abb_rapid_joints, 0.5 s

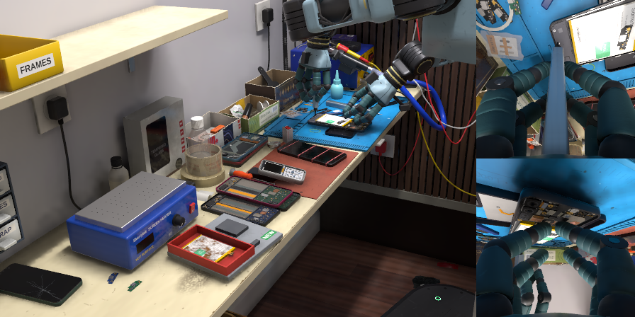R joints 18 44 -70 123 4 -49 -49, 379 -23 41, 54 47 -70, -66 75 -1, 3, tips 17 -12 129, 19 7 127, -19 17 131, -19 -16 131. L joints 72 3 -91 65 -112 89 -121, 499 10 81, 4 19 -98, -100 9 -3, 7, tips 19 13 131, 19 -10 131, -19 -3 129, -19 7 131. Torso joints 691. Base. Camera -528 1255 645, 66 -62 -42, -70 -71 -5
T_ROB_R: MoveAbsJ [18.3,43.6,-69.6,122.6,3.6,-49.1,-49.3], vmax, fine, tool0;
T_ROB_R: g_MoveTo 2.7;
T_ROB_R: Set_thumb [17.2,-11.6,128.8];
T_ROB_R: Set_index [18.6,7.3,126.9];
T_ROB_R: Set_middle [-18.6,16.7,130.5];
T_ROB_R: Set_ring [-18.6,-16.5,130.6];
T_ROB_L: MoveAbsJ [72.2,3.1,-91.4,64.9,-112.3,89.1,-120.9], vmax, fine, tool0;
T_ROB_L: g_MoveTo 6.8;
T_ROB_L: Set_thumb [18.9,12.9,130.9];
T_ROB_L: Set_index [18.6,-10.1,130.9];
T_ROB_L: Set_middle [-18.6,-3.1,128.6];
T_ROB_L: Set_ring [-18.6,6.8,130.7];
Set_torso [690.8];
Set_base [0.0,0.0,0.0];

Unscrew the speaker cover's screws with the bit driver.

T_ROB_R: MoveAbsJ [18.3,43.4,-69.7,121.4,3.9,-48.2,-49.3], vmax, fine, tool0;
T_ROB_R: g_MoveTo 17.8;
T_ROB_R: Set_thumb [18.2,-17.4,131.2];
T_ROB_R: Set_index [18.6,16.6,131.0];
T_ROB_R: Set_middle [-18.6,16.2,130.6];
T_ROB_R: Set_ring [-18.6,-16.0,130.8];
T_ROB_L: MoveAbsJ [67.2,-0.3,-81.5,55.1,-108.5,94.5,-56.3], vmax, fine, tool0;
T_ROB_L: g_MoveTo 0.0;
T_ROB_L: Set_thumb [18.4,-2.9,124.1];
T_ROB_L: Set_index [17.6,13.8,117.9];
T_ROB_L: Set_middle [-18.6,14.9,117.8];
T_ROB_L: Set_ring [-18.6,-14.9,118.3];
Set_torso [689.1];
Set_base [-0.1,-0.1,0.0];
